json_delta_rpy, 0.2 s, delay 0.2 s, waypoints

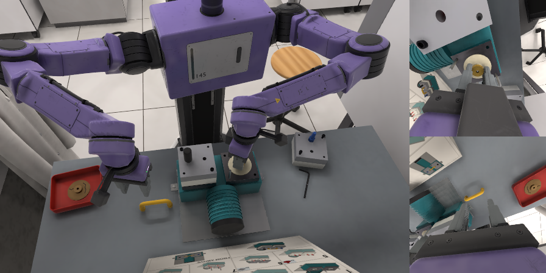R 437 -319 180, 0 0 -100, -44 -90 0, 44. L 409 -30 120, 0 0 -100, -74 67 0, 27. Base. Camera 770 -243 807, -56 17 -81, 30 95 -1

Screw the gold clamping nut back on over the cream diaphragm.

{"right": {"position": {"x": -0.4, "y": 0.8, "z": 0.4}, "rotation": {"roll": 0.6, "pitch": -0.1, "yaw": -0.2}}, "left": {"position": {"x": 0.3, "y": -0.4, "z": 0.8}, "rotation": {"roll": 0.0, "pitch": 0.0, "yaw": -65.4}, "grip": 0.00}, "base": {"forward": 0.0, "left": -0.1, "turn_left": 0.0}}
